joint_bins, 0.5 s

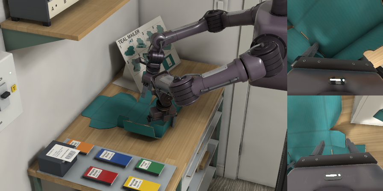R joints 69 23 -85 56 -64 -19 123, 626 -156 61, 22 2 -98, -10 -99 -5, 71. L joints 67 23 -98 79 -58 -19 92, 493 53 15, 13 -11 -99, -76 -65 -2, 110. Torso joints 849. Base. Camera 47 1624 1199, 27 -81 -53, -95 -31 -1

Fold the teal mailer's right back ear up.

126 88 127 90 132 124 127 140 128 127 128 127 128 128 128 255 128 128 128 128
